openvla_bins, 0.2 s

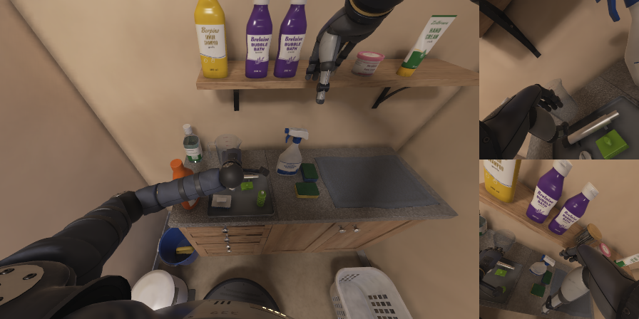R 163 -161 343, 0 68 74, 14 -73 67, 96, tips 15 -12 123, 21 106 124, 4 106 125, -13 107 122, -28 104 102. L -14 21 684, -1 37 93, 2 93 -37, 34, tips 16 -25 123, 21 -72 125, 4 -76 124, -12 -78 122, -27 -81 109. Base. Head 8 47. Camera 1520, 0 -68 -74

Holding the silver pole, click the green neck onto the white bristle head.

128 128 128 128 128 128 255 128 128 128 128 128 128 128 128 128 128 128 128 128 128 128 129 145 158 130 128 127 113 126 149 133 128 115 130 128 121 129 128 128 128 128 128 128 128 128 128 128 128
